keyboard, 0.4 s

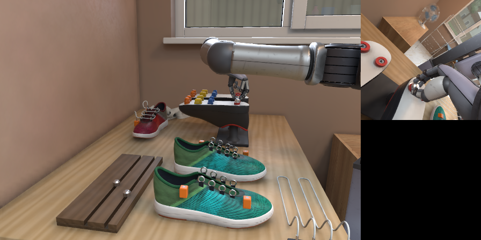R 210 210 1078, 1 100 0, 94 -1 -34, 11, tips 12 26 105, 21 49 106, 5 50 105, -8 36 47. Base. Camera 382, 0 27 96, 100 0 0

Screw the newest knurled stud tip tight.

> x11 thumb -2 -10 3 index 2 7 2 middle 0 4 1
